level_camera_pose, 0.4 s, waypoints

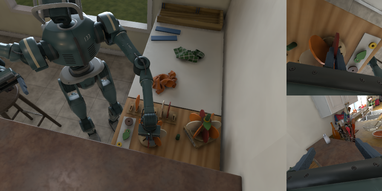R -486 601 409, 58 9 -81, -81 15 -56, 110. L 27 1045 456, 0 100 0, -99 0 10, 5. Base. Camera 1967, 0 81 58, 100 0 0
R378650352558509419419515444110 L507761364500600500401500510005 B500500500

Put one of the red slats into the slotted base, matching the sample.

L507764364500600500401500510000
